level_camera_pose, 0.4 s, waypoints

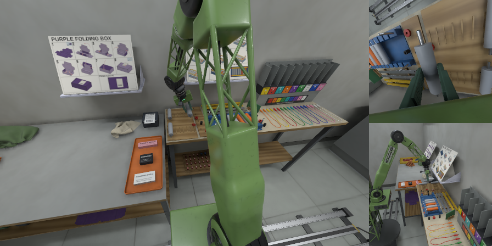R 31 501 693, 36 93 5, -92 36 -12, 31. Base. Camera 627, 0 66 75, 100 0 0
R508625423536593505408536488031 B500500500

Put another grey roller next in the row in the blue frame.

R545626425550586508415551488022
